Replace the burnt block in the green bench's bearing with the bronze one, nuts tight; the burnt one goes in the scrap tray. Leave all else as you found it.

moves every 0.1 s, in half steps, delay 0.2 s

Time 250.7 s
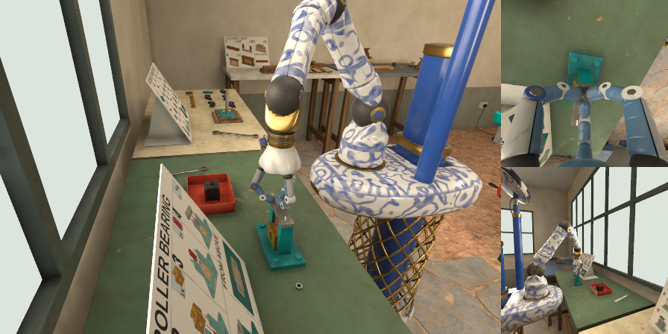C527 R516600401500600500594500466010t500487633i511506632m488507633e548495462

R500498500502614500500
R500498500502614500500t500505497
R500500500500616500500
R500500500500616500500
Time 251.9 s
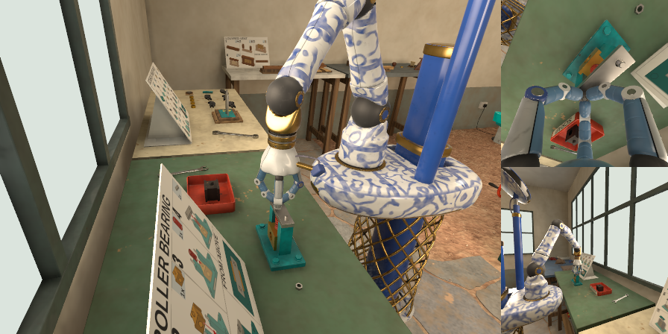C527 R517600401500600500402500481008t500488633i511505632m489507632e560491451

R500498502502614500500
R500498502500614500500
R500498502500616500500t500505496i493497495m505495496
R500498500500616500500
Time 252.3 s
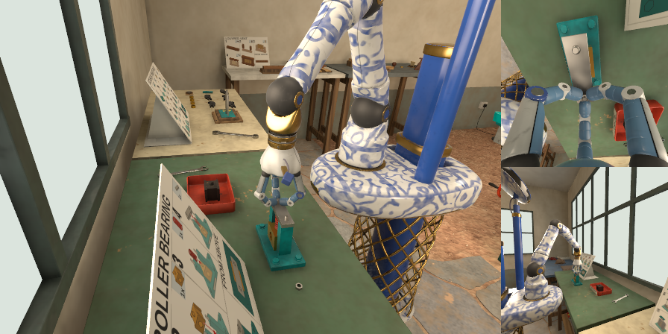C527 R517600401500600500422500562008t500488633i511505632m489507632e564491448

R500498500500614500500e509500493
R502498500500614500500
R502498500502606500500
R502498500502566500500
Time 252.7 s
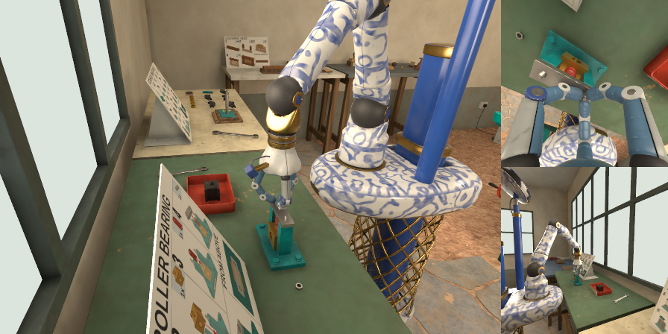C527 R516600401500600500508500600008t500488633i510506632m489506632e566491446

R502498500500524500500
hold
hold
R502498500500498500500t500503498i496498498m503498498
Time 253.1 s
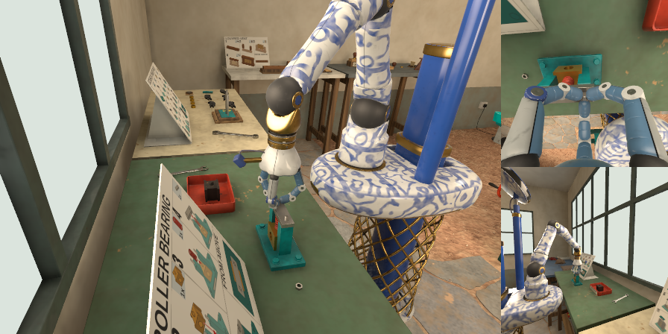C527 R516600401500600500537500593008t500488633i510506632m489506632e567491445

R502498500500496500500t500500501i499500500m501500500
R502496500500494500500t500499500i501500500m499500500
R502494500500488500500t500498500i501501500m498501500
R500494500500450500500t500498499i502501499
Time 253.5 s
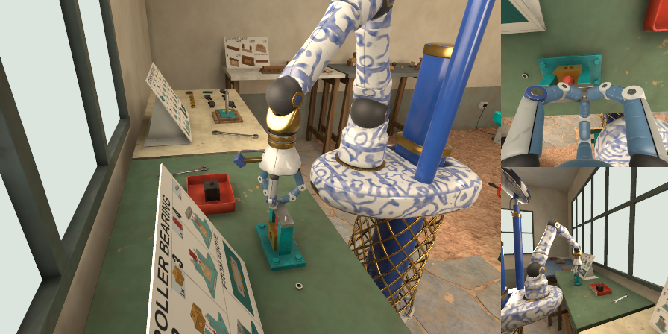C527 R517600401500600500535500594011t500487634i512506633m488507633e567491445

R500498500500408500500t500497499i502501499m497502500
R498500500500388500500t500495500i504502500m496502500
R500500500498384500500t500496500
R500500502498384500500i502502500
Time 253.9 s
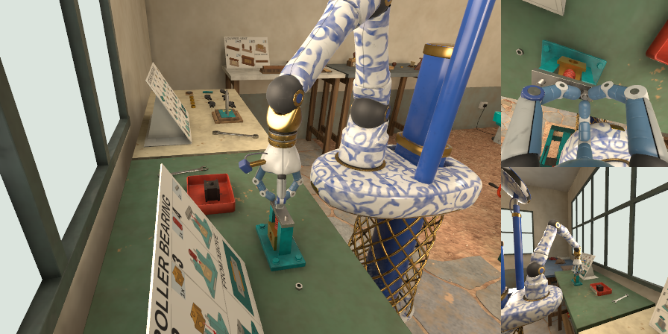C527 R517599401500600501478500598017t500483633i514508632m485509633e565491447

R500500502498384500500
R500500500498386500500
R498500500500386500500
R498498500500384500500
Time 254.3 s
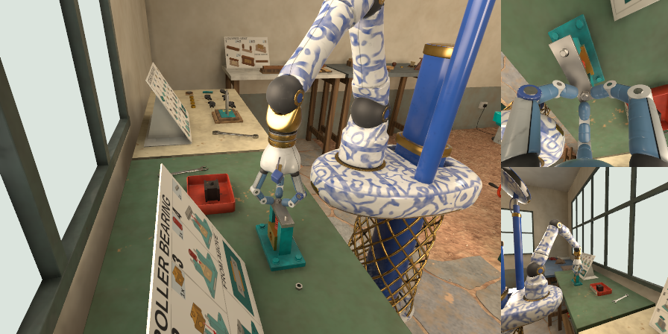C527 R517599401500600500411500546022t500481633i516509632m483509633e562491450

R500498500498384500500
R500500502498386500500
R500500502498386500500
R500500500500386500500
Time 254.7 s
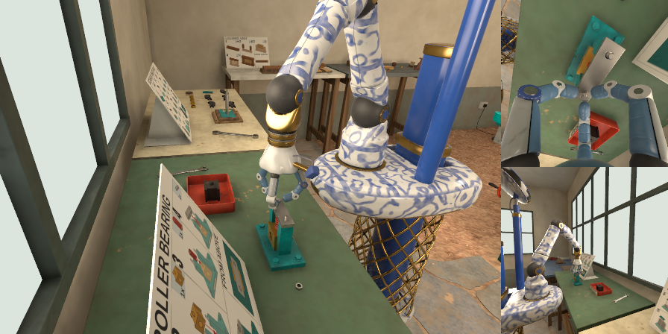C527 R516599401500600500408500462022t500481633i516510632m483509633e559491453

R500500500500386500500
R500500500498384500500
R500500500498386500500
R500500500498386500500
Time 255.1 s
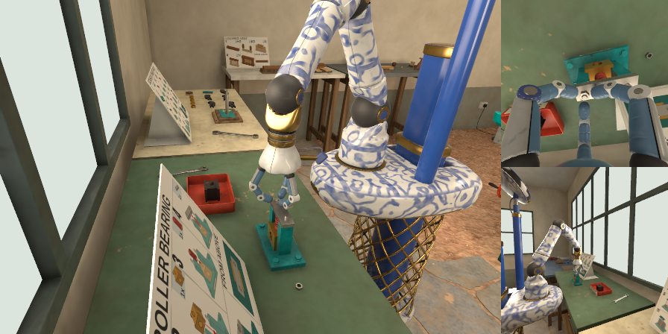C527 R516599401500600500480500402022t500481633i516510632m483509633e556492456

R500500500498386500500
R500500502498386502500
R500498500498386502500
R500498500500386500500
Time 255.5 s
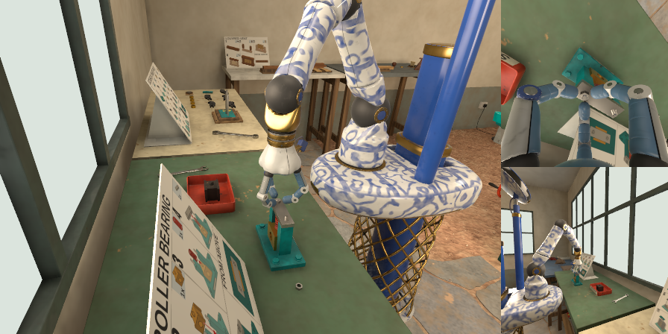C527 R516599401500600500553500415022t500481633i516510632m483509633e552493459

R500500500500384500500
R500500500498386500500
R500500500498394500500
R500500502498434500500e480510519
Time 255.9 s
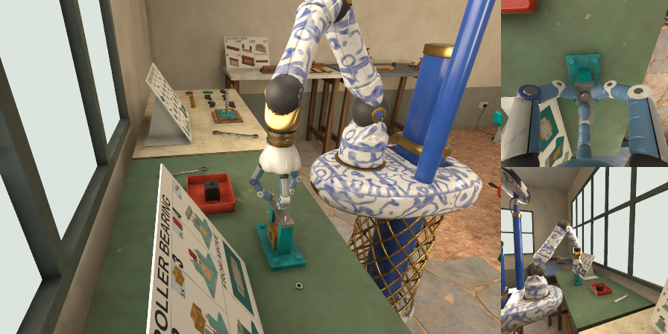C527 R516599401500600500599500485022t500481633i516510632m483509633e547495463

R500500502498478500500
hold
hold
R500502498500502500500t500504500i498499500m503499500
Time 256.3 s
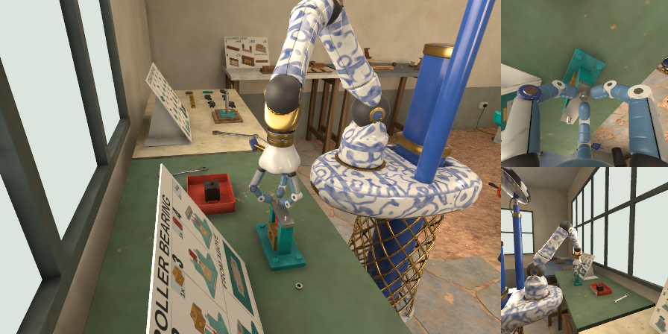C527 R516599401500600500599500515022t500481633i516510632m483509633e544497466

R500506500500504500500t500506500i496498500m505498500
R500504500500504500500i496498500m505497500
R500500500500504500500t500504500i496497500m505497500
R500500500500504500500t500504500i496497500m505497500
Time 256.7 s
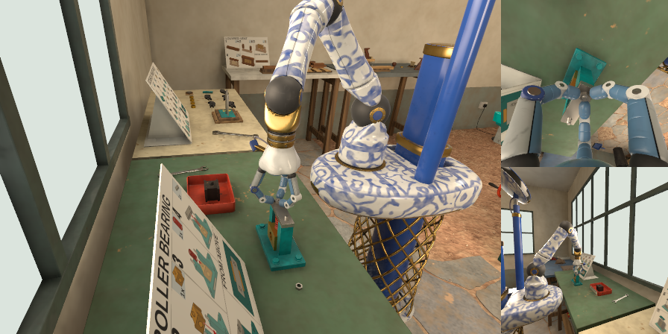C527 R516600401500600500599500513013t500486633i513508632m487508633e544497466

R500500502502512500500t500499499i496497500m500500499
R500500502502550500500t500501499i499499499m502498498
R500500500502592500500t500503498i497498497m505496496
R500500500502612500500t500506496i494498495m508494494
